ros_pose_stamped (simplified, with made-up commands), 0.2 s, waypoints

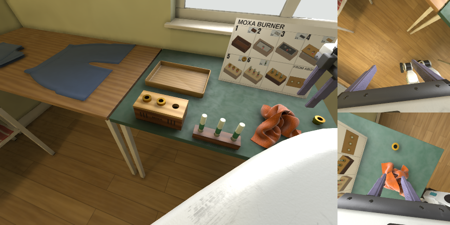R 232 -662 933, -1 -2 -100, -79 61 0, 54. L 399 300 1013, 0 0 -100, 0 -100 0, 128. Base. Head -30 48. Camera 138 -39 1291, 58 -34 -74, -50 -87 0
right_pose: {position: {x: 0.2315, y: -0.6617, z: 0.9333}, orientation: {x: 0.441, y: -0.897, z: 0.007, w: 0.010}}
right_gripper: {position: 0.0539}
left_pose: {position: {x: 0.3993, y: 0.3001, z: 1.0132}, orientation: {x: 1.000, y: 0.001, z: 0.000, w: 0.000}}
left_gripper: {position: 0.1280}
base: {forward: 0.0000, left: 0.0000, turn_left: 0.000}
head: {pan: -0.525, tilt: 0.837}

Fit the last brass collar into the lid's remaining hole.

right_pose: {position: {x: 0.2037, y: -0.7047, z: 0.9298}, orientation: {x: 0.414, y: -0.910, z: 0.005, w: 0.008}}
left_pose: {position: {x: 0.3994, y: 0.2997, z: 1.0134}, orientation: {x: 1.000, y: 0.001, z: 0.000, w: 0.000}}
base: {forward: 0.0002, left: 0.0000, turn_left: 0.000}
